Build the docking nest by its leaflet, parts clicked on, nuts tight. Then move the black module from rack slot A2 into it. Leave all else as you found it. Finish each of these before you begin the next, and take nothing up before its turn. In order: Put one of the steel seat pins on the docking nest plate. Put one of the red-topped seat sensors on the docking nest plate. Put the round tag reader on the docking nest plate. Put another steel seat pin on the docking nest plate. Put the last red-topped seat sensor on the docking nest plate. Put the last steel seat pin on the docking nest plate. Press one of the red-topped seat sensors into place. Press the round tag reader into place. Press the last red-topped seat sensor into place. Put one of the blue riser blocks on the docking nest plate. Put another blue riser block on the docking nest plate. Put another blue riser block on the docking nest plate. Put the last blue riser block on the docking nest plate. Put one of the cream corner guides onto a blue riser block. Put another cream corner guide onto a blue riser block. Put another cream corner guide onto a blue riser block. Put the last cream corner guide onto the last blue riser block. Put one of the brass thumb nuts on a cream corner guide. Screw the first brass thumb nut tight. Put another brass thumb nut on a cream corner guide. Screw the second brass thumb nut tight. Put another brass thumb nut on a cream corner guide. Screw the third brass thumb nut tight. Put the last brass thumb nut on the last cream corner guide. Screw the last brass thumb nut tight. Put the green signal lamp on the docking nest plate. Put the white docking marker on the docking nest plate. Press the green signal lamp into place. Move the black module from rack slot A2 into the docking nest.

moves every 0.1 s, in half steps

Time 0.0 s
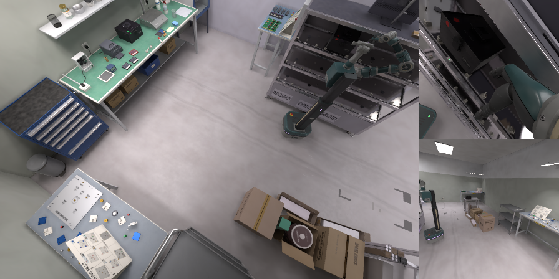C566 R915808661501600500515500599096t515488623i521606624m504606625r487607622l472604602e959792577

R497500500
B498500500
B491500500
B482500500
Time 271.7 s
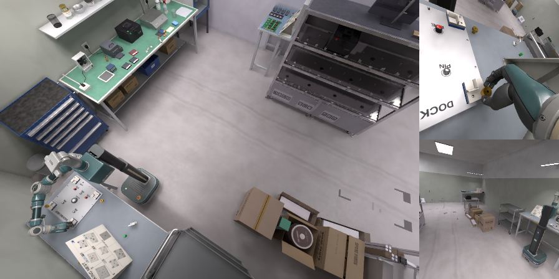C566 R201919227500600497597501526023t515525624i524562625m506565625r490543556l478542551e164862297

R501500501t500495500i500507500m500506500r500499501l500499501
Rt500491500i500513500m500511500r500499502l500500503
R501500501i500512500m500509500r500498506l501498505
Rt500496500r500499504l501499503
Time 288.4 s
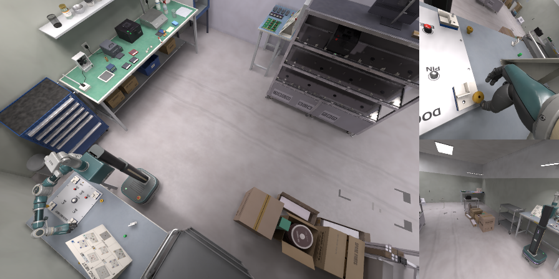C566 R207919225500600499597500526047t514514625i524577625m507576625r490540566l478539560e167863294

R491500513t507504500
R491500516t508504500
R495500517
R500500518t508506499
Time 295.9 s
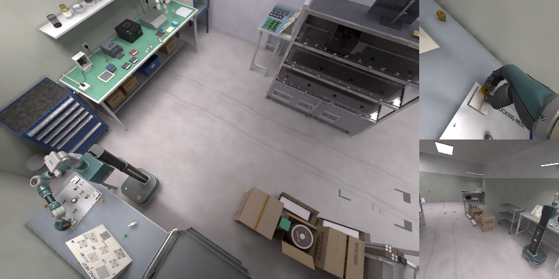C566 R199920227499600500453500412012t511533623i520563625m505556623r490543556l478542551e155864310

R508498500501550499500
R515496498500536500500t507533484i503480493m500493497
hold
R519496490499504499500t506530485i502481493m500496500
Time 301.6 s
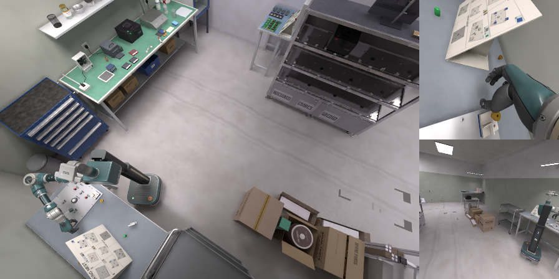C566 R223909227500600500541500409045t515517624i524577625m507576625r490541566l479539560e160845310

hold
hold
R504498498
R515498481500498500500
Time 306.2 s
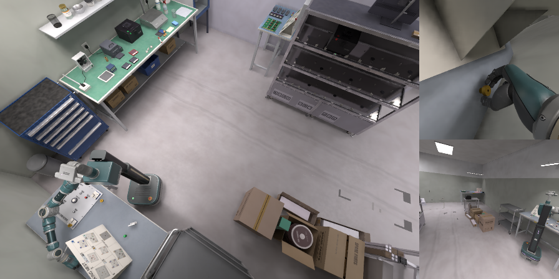C566 R241929159491593464597499474030t516524624i524570625m507568625r490541566l479539560e193867255

Rt499504500i500496500m500495500
Rt500504500i500496500m500495500
Rt500504500i500496500m500495500
Rt500505500i500496500m500499500
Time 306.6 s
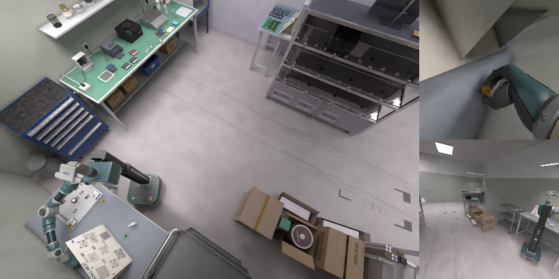C566 R241928159491593464597499474022t515527625i524565625m507563626r490541566l479539560e193867255

Rt500499500i500496500
Rt501505499i499499500m500497499
Rt501509498i499497499m499494498r500500497l500500498
Rt501511497
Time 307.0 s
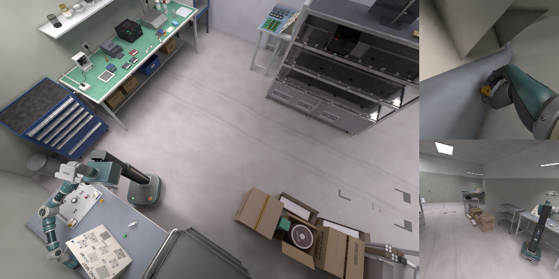C566 R241928159491593464597499474020t515528625i523564625m507562626r490541566l479539559e193867255

Rt501511497i500496499m500494498r500500497l501500497
Rr500500497
Rt501509498i499495499m500494498r500500497l501500498
Rr500500497l500500498
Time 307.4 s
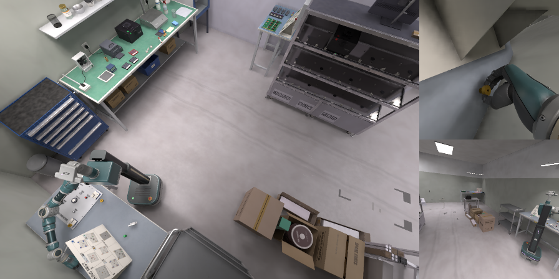C566 R241928159491593464597499474019t515529624i524564625m507562626r490541562l479539556e193867255

hold
R503484503r500500497l500500498e498486496
R503458503
R499424504m500495498r500501497l500501498
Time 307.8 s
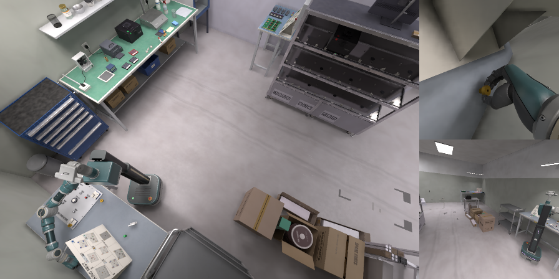C566 R241925159491593464597499474019t515529624i523564626m506561626r490540559l479539554e192864254

R493402510
R473406530t500511497l500501498
R448430558t500513497i499494498m499494498r499501499l500501499
R425462583t501514496m499493497l500501499e426474576
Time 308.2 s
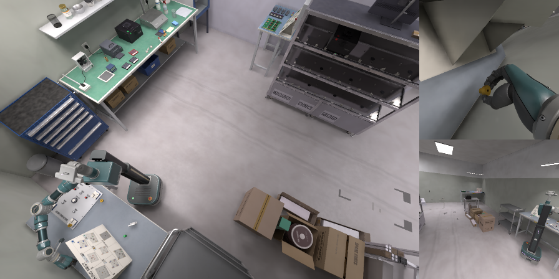C566 R237910163491593463597500474019t515529624i523564626m507561626r490541557l479541552e183857260

R416484594r500501499
R414496595501500501500r500501499
R414502595
R418500591
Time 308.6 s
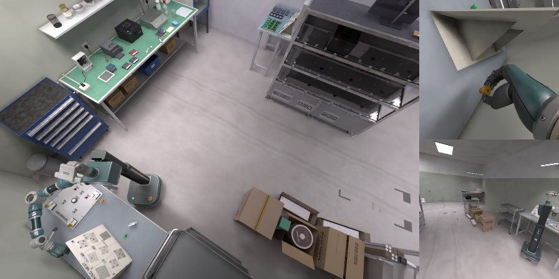C566 R218906184490592463597500474018t515529624i523564625m506561625r490543556l478541551e169853280

R422500586
R433500574
R445500561
R464500540
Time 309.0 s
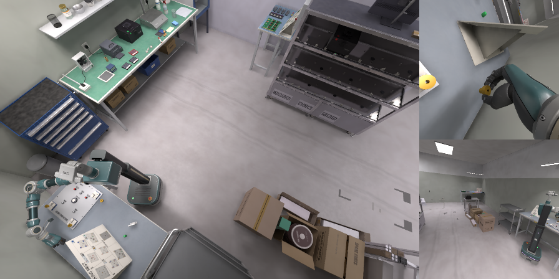C566 R204907199490593463597500474018t515529624i523564625m506561625r490543556l478541551e163850297

R484498521500502500500
hold
Rt500513497
hold
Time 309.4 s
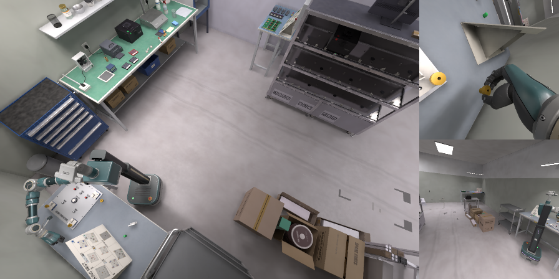C566 R202907201490593464596500473018t515529624i523564625m506561625r490543556l478541551e162849300

hold
B499501495
B499504487
B498507476
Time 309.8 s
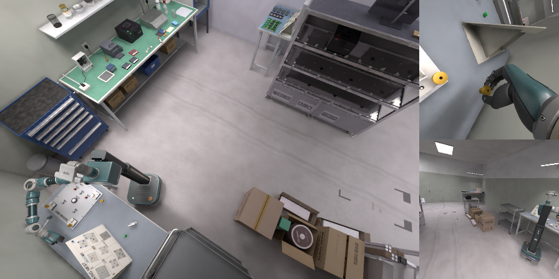C566 R200907203490593464596500472018t514529625i523564625m506561625r490543556l478541551e162849302

B497510466
B496512456
B495515448
B494518440
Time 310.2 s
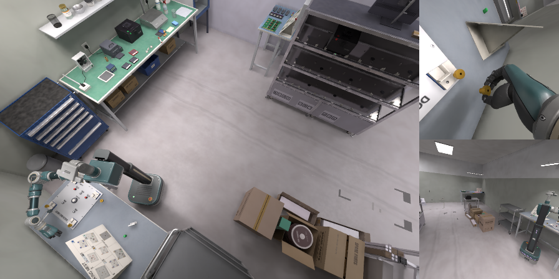C566 R191907215485593465592500461018t514529625i523564625m506561625r490543556l478541551e164849318

B494520433
R504498501 B494522427
B494523422
B493524418
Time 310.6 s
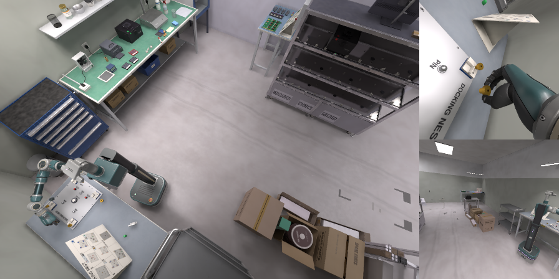C566 R178907238479593469583500444018t514529625i523564625m506561625r490543556l478541551e172849344

B493525414
B493526413
B493526412
B493526413
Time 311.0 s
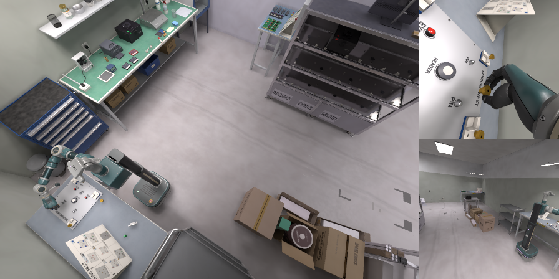C566 R169907270472593475567500425018t514529625i523564625m506561625r490543556l478541551e189849374

B493525415
B494524418
B494523423
B494521428
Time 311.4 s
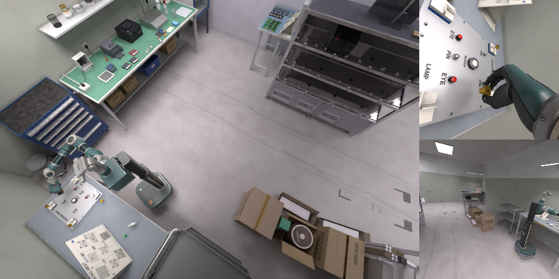C566 R167907301467593482547500412018t514529625i523564625m506561625r490543556l478541551e211849397

B494519434
B495517441
B496515449
Rt501513496i499493498m500494498 B496512459
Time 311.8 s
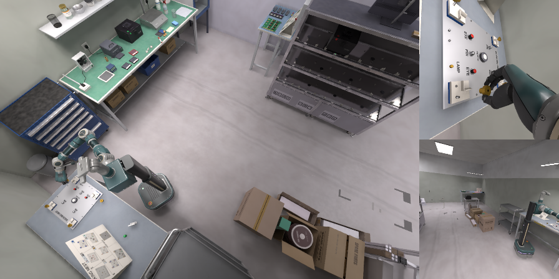C566 R171907324464593488532500405018t514529625i523564625m506561625r490543556l478541551e231849411

B497509468
B498506478
B499504488
hold
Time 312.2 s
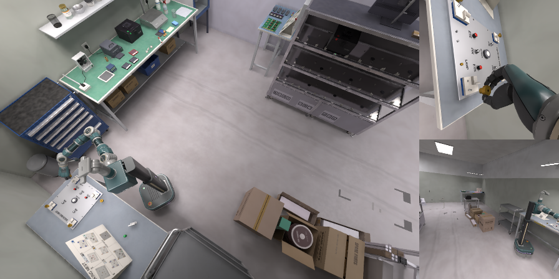C566 R174907333463593490525500403018t514529624i523564625m506561626r490543556l478541551e239849416

hold
hold
hold
hold
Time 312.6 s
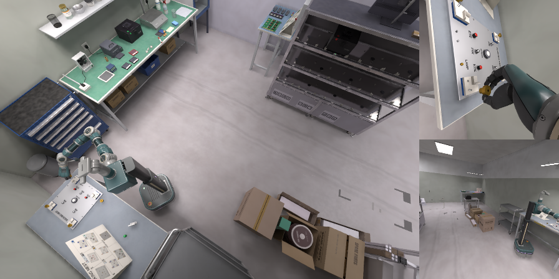C566 R174907333463593490525500403018t514529624i523564625m506561626r490543556l478541551e239849416

R503512494
R501530490
R500542492500498500500
R501538496
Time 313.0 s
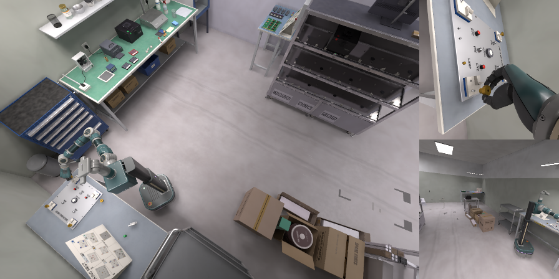C566 R173913331464593490526500403018t514529624i523564625m506561626r490543556l478541551e238850414

R504524498
hold
hold
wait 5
R503496497
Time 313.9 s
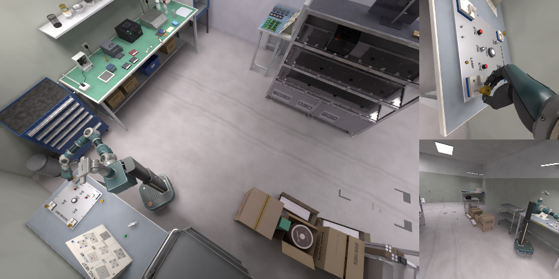C566 R173915331464593490526500403018t514529624i523564625m506561626r490543556l478541551e238851414

hold
hold
hold
R503502503
R503506505499500499500
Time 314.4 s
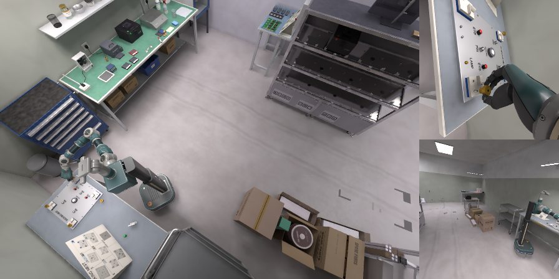C566 R173915331464593490526500403018t514529624i523564625m506561626r490543556l478541551e238851414

hold
R504500501
hold
hold
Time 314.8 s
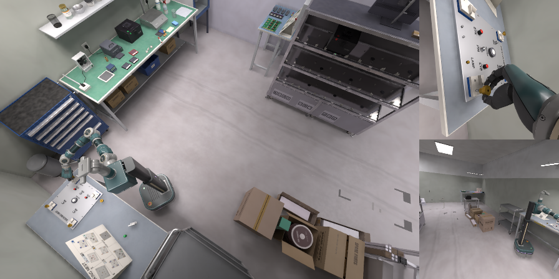C566 R174916332464593489526499403018t514529624i523564625m506561626r490543556l478541551e238851414

hold
R501502499
R501506499497500500500
R503510497
R504510498
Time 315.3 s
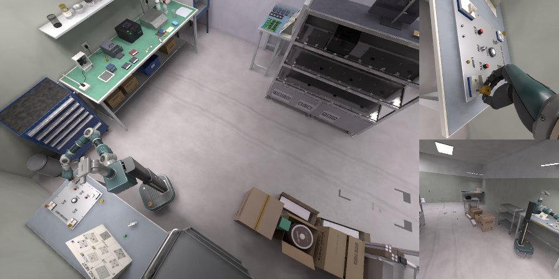C566 R173917332464593488526498403018t514529624i523564625m506561626r490543556l478541551e238852414

R504512498
R504514501
R504514501
hold
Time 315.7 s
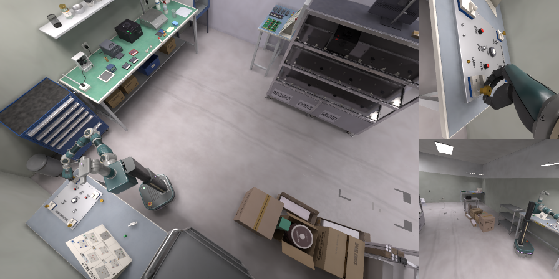C566 R173918331464592488526497403018t512529624i523563625m506562626r490543556l478541551e238852414

hold
hold
R506504500
R506496500t504513497m500493497
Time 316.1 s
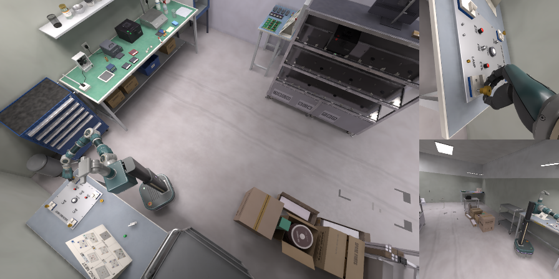C566 R173918331464592488526497403018t512529624i523563625m506562626r490543556l478541551e238852414

R504490498
R501480496
R503484497
hold
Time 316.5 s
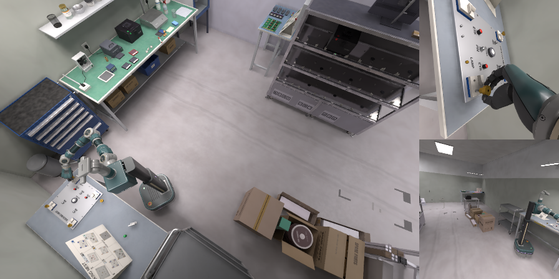C566 R173916331464593488526498403019t515529624i523564625m506561625r490543556l478541551e238852414

hold
hold
R506500500503500505500
R506502500505500510500
R506502500
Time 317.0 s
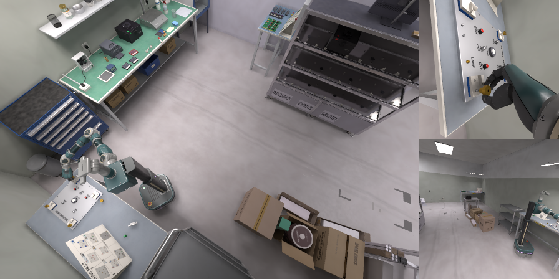C566 R173916331461592490526500403019t515529624i523564625m506561625r490543556l478541551e238851415

R504504498
R504508498
R504510498
R503512500
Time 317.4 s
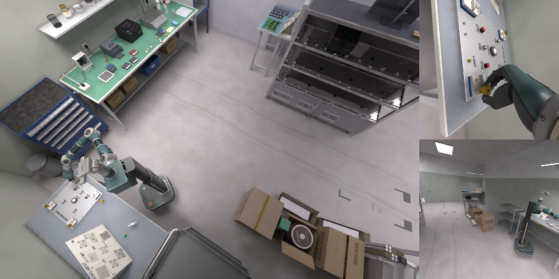C566 R173918331460591490526501403018t514529624i523564625m506561625r490543556l478541551e238852415

R503514500
R503514500
hold
hold
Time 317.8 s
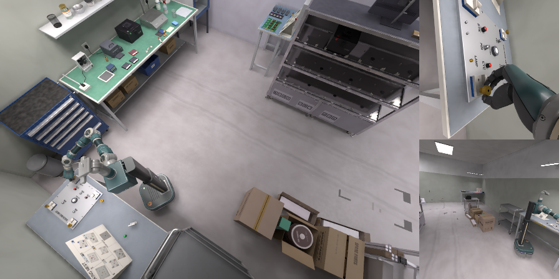C566 R173919332461591490526501403018t514529624i523563625m506561625r490543556l478541551e238852414

Rt500507498i500497499m500497499
Rt500501500i500499500m500499500
Rt500499500i500501500m500501500
Rt500499500i500502500m500502500
Rt500498500i500503500m500503500
Rt500498500i500504500m500503500
Rt501492500i500511501m500511500r500500503l500500502
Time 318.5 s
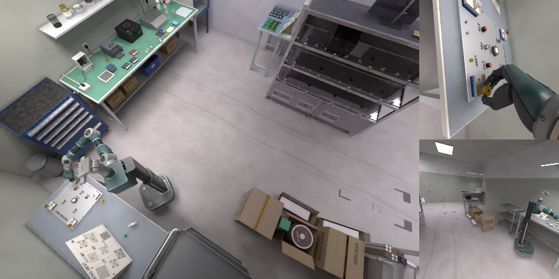C566 R173920332461591490526501403023t514526625i523564625m506563625r490543556l478541551e238852414

Rt501491500i500516501m500513500r500499504l500499503
Ri500518501r500498507l501498506
Rt500497500i501518501
Ri501518501r500500504l500500503
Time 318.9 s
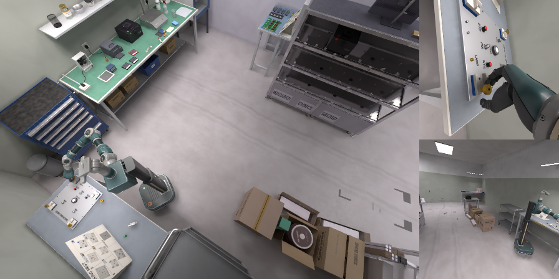C566 R173920333460591490526501403041t515517625i522570624m506576625r490541562l479539557e238852414

Ri501519501r500500502l500500502
Ri502520501r500500502l500500502
Ri502521500
Ri502521500r500500502
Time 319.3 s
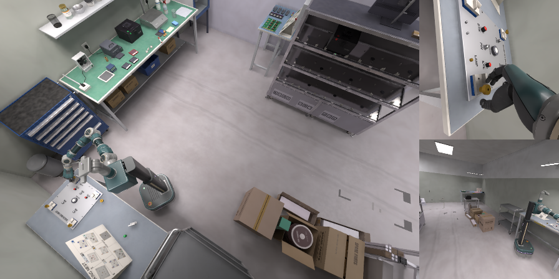C566 R173919332460591490526501403045t515517625i523576624m506577625r490541565l478539559e238852414

Ri502519500
R503506494501500501500i501508500
Ri500489501
R507496498i499485501
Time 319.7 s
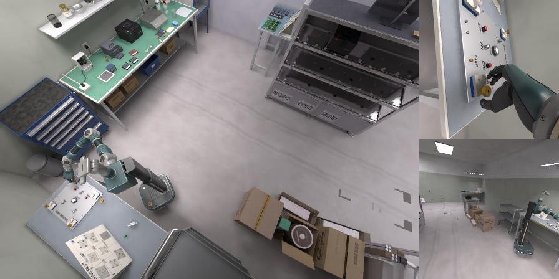C566 R173920331460591490526501403051t515517625i525589625m506577625r490541566l478539559e238852414

R508494491501498499500i499488501
R513494482503494497500i499494500
R519496479503494497500
R523498480503494497500
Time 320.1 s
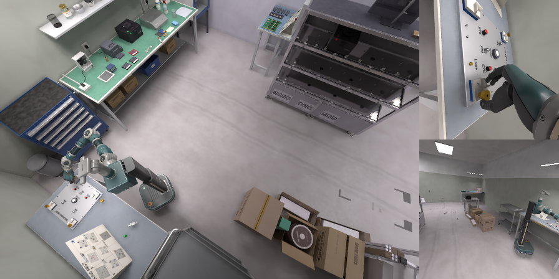C566 R175919329462592491529502404048t514514625i523577626m506577625r490541566l478540559e237853413

R523498486503496497500
R521498486503494497500t502505500
R518498483503494497500t502508499
R514498478503494497500t502510499
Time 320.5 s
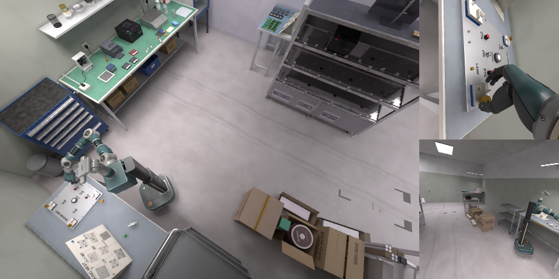C566 R178919327464593491532504405053t516509625i523577626m506577625r490541566l478539559e236853412

R510498477503496497500t501513499
R503500476501494496500t499515499
R497500476501494496500t497516499
R489498479501494499500t494515498
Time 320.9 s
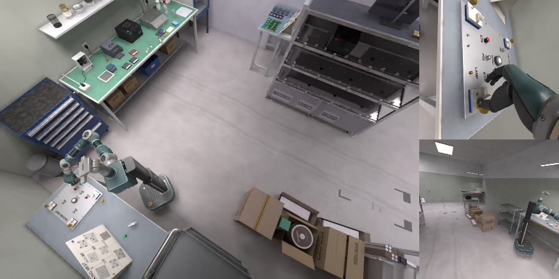C566 R180920324467594492535504406043t523519624i523577626m506577625r490541566l478540559e234854410

R483498482501494499500t490512498
R482498490501494499500t489505499
R484500499503494497500t493498500e488496486
R488498505503494497500t500492502e489496488
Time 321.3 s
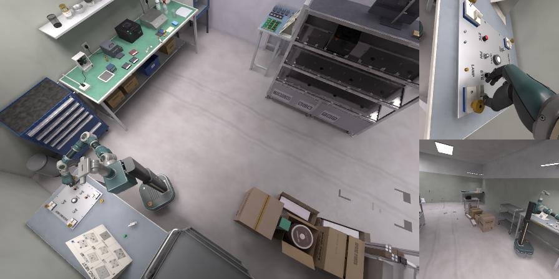C566 R176920321469595492538505408034t512527623i523577626m506577625r490541566l478540559e231855406

R488496508503494497500t502490502
R491500510503494497500t504489502
R494502516503496497500t504489501
R497502521503496497500t504488501
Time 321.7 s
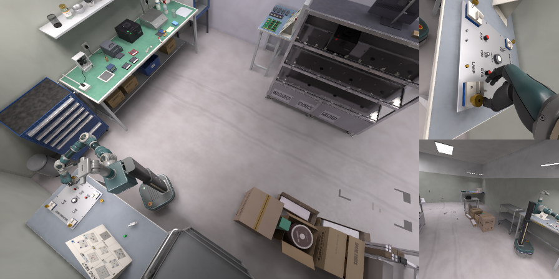C566 R173919323472596492543505410040t512521624i523577626m506577625r490541566l478540559e229855404

R503500524503496497500t505489501
R510500522503496497500t507491501
R515500516503496497500
R518500510503496497500t506499500
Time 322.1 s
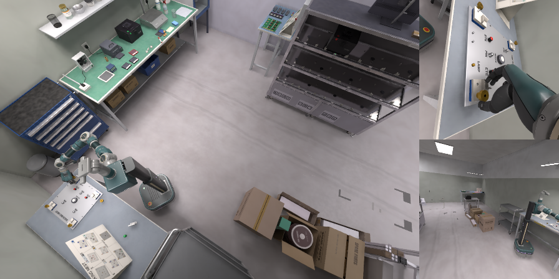C566 R175920328474596493545506411051t518511625i523577626m506577625r490541566l478540559e230855406

R519498506503496497500t500503500
R519500503501496496500t499505500
R521500500503494494500t498507500
R522500496504494496500t499509499i502500500
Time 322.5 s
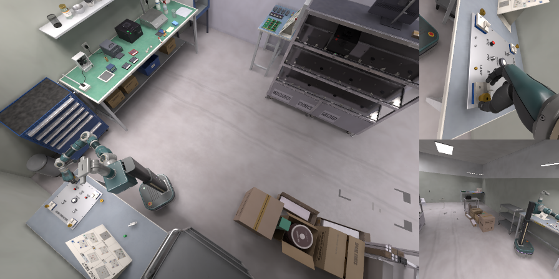C566 R178920329477597494549506413051t517511625i523576625m506577625r490541566l478540559e231854406

R521500489503494497500t499510499i502500500
R515498484503496497500t498510499
R512498478501494496500t498511499
R507498477501494496500t497512499i499500500
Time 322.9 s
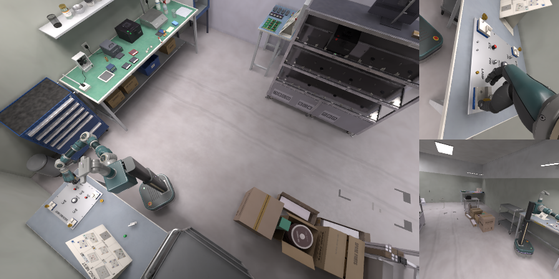C566 R181920327480598495551506414048t520513625i524576625m506577625r490541566l478540559e230855405

R500498476500494497500t495512498
R493496478501494499500t492512498
R487496478501494499500t490509498
R482496484503494497500t488503499
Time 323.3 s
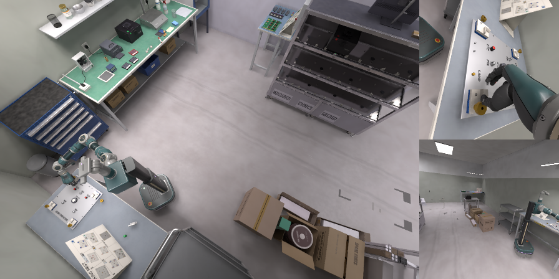C566 R179919322482598495555506416035t515527622i523576625m506577625r490541566l478540559e227856401

R484500494501494496500t492497500
R487498499501494496500t500493502
R489498503t504492502
R488498508503496497500t505492502
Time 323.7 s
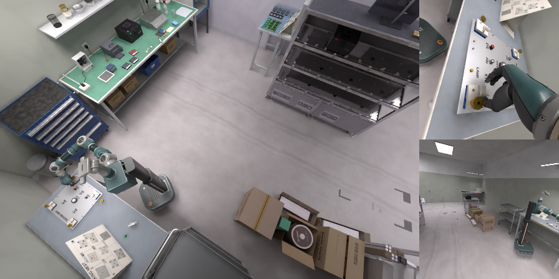C566 R176920322485599495557505418039t511522624i523576625m506577625r490541566l478540559e225857397

R491498513503496497500t505493501
R492500517503494497500t505492501
R497500521503496497500t505492501
R504500522501496496500t506492501
